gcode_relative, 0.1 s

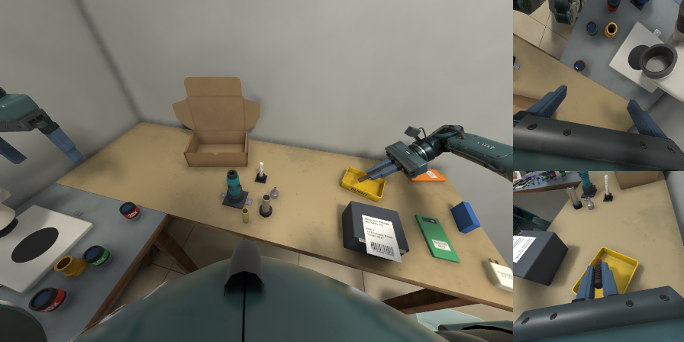R 477 -405 70, -6 79 -61, 100 6 -1, 13. L 408 431 243, 0 0 -100, 0 100 0, 110. Base. Head -3 46. Camera 110 -4 481, 70 -3 -72, -5 -100 0

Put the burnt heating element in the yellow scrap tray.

T1 G91 G1 X0.0 Y0.1 Z-8.3 A0.0 B0.0 C0.0 S0.0
